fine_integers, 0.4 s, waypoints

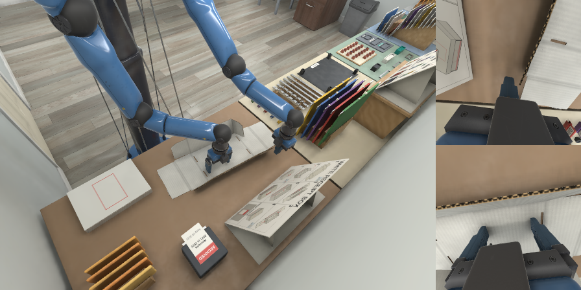R 462 -33 15, 0 0 -100, -32 -95 0, 93. L 644 190 45, 0 0 -100, -95 33 0, 0. Base. Camera 735 -501 914, -30 50 -81, 80 60 7
46230,-3261,1478,30990,-5039,77,9299,64432,18977,4484,18210,-25568,-51,0,0,0,0

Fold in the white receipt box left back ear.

45888,-3345,165,30851,-5070,-38,9386,56302,18243,2475,18238,-25588,3,112,-15,16,-1
